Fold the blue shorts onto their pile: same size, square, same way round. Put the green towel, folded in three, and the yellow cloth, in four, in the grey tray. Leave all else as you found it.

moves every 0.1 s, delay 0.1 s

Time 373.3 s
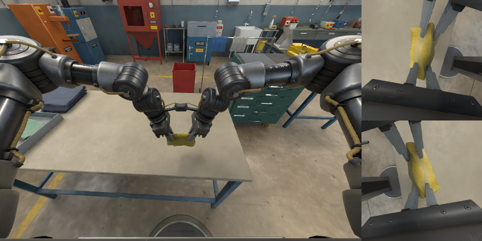C545 R512611329467594500499499600018e593528319 L493611329532595501501500400021e411528318 E500545

B500500550
R499500500 B500500554
B500500559
B500500565
R500500500500500499505 B500500569
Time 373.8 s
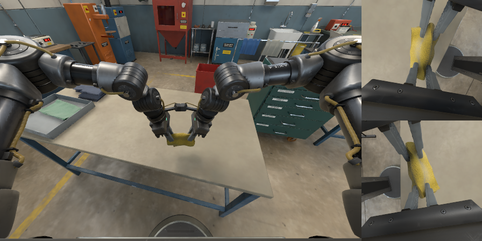C545 R512611329467594500499500600017e593528319 L492611329532595501501500400020e411528318 E500545

B500500574
B500500577
R499499499500499500500 B500500579
R500499499500499500505 B500500582
B500500585
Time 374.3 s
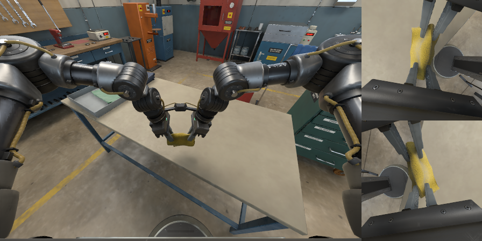C545 R512611329468595500499500600016e596528317 L492611329533595500501500400020e415528320 E500545

R500500499500500500500 L499499500 B500500586
L498499500500500500505 B500500586
B500500586
B500500586
B500500585
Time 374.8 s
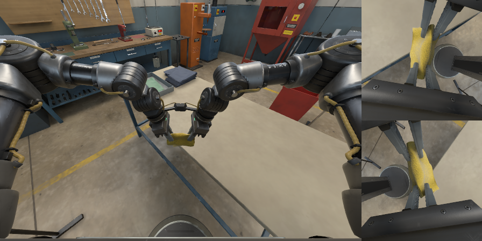C545 R512611329468595500499500600015e593528319 L492611329533595500501500400019e411528318 E500545

L500500499 B500500585
L500500499500500500505 B500500582
B500500580
B500500576
B500500572
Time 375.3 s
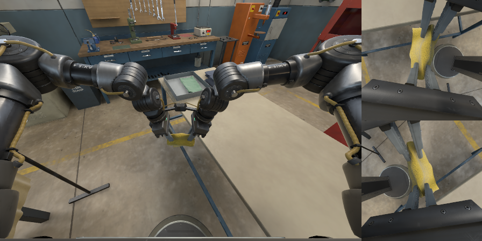C545 R512611329468595500499500600015e593528319 L492611329533594500501500400018e411528318 E500545

L500499500500500500505 B500500570
B500500564
R500500500500500500505 L500500500 B500500559
R501500500 B500500554
B500500549
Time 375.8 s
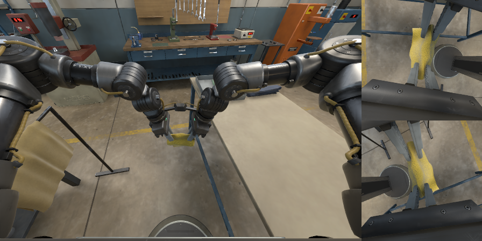C545 R512611329468595500499500600015e593528319 L492611329533594500501500400017e411528318 E500545

B500500542
B500500536
R501499500 B500500530
L501499500 B500500523
B500500516
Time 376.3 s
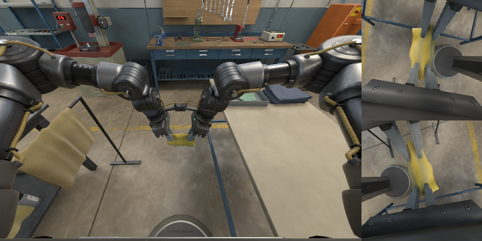C545 R512611329468595500499500600015e593528319 L492611329533594500501500400017e411528318 E500545

R502500499 B500500509
L501500500
hold
hold
hold
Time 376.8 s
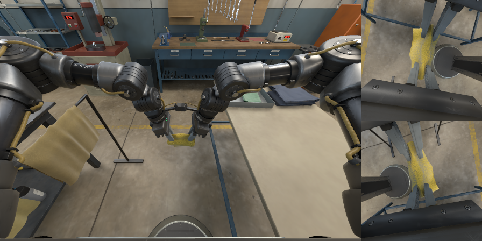C545 R512611329467595500499500600014e593528319 L493611329533594500501500400017e411528318 E500545

hold
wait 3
B503500500
B507500500
B511500500
B515500500
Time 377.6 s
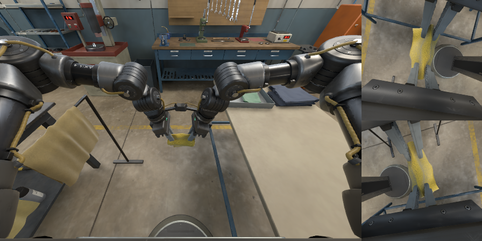C545 R512611329467595500499500600014e593528320 L493611329533594500501500400017e411528318 E500545

B520500500
B525500500
B529500500
B532500501
B536500501
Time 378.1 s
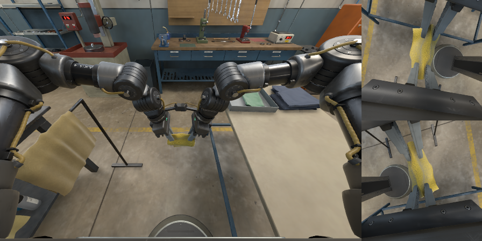C545 R512611329467595500499500600014e593528319 L493611329533594500501500400017e411528318 E500545

L500500500 B540500500
B544500500
B547500500
B550500500
B554500500
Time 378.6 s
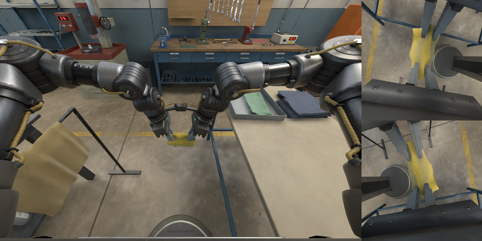C545 R512611329467595500499500600014e593528320 L493611329533594500501500400017e411528318 E500545

B557500500
B560500500
B562500500
B564500500
B567500500
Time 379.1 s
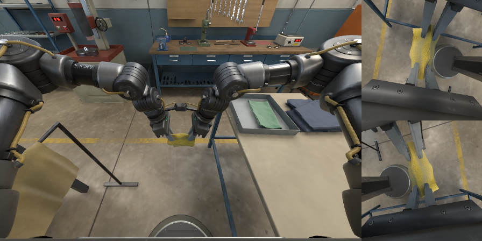C545 R512611329467595500499500600014e593528320 L493611329533594500501500400017e411528318 E500545

B569500500
B572500500
B573500500
B574500500
B576500500
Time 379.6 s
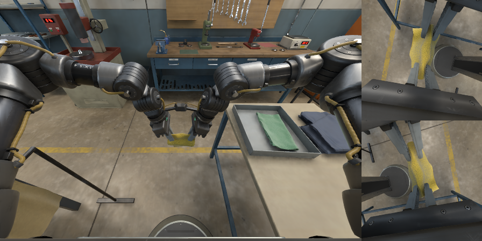C545 R512611329467595500499500600014e593528319 L493611329533594500501500400017e411528318 E500545

B576500500
B577500500
B578500500
B579500501
B577500501
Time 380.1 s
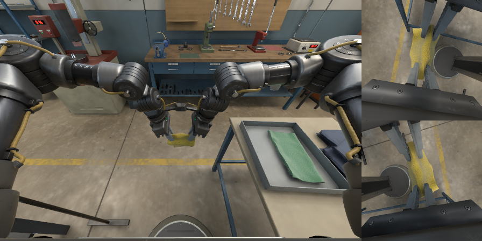C545 R512611329467595500499500600014e593528319 L493611329533594500501500400017e411528318 E500545

B577500500
B576500500
B576500500
B574500500
B573500500
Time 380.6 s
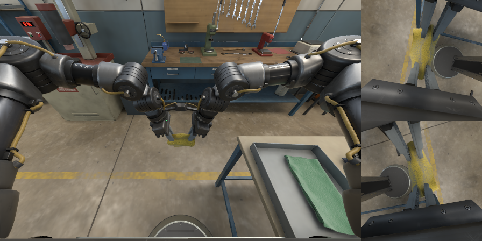C545 R512611329468595500499500600014e593528319 L493611329533594500501500400017e411528317 E500545

B572500500
B570500500
B567500500
B567500500
B564500500
